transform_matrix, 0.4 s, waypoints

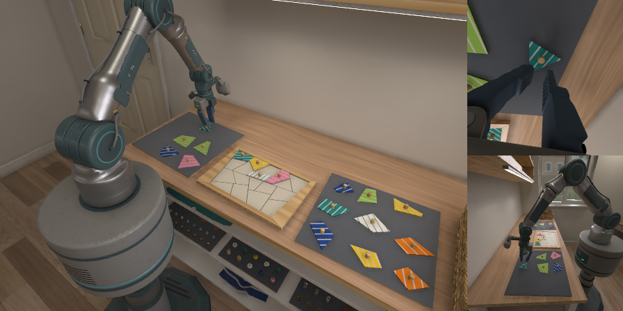R 645 -27 898, 16 -4 -99, 96 -24 17, 22. Base. Camera -365 -561 1580, 73 30 -62, 38 -93 -1
matrix: 0.244 0.956 0.160 0.645 0.970 -0.241 -0.040 -0.027 0.000 0.165 -0.986 0.898; gripper: 0.022
base: 0.000 0.000 0.000

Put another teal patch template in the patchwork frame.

matrix: 0.244 0.956 0.160 0.650 0.970 -0.241 -0.040 -0.004 0.000 0.165 -0.986 0.865
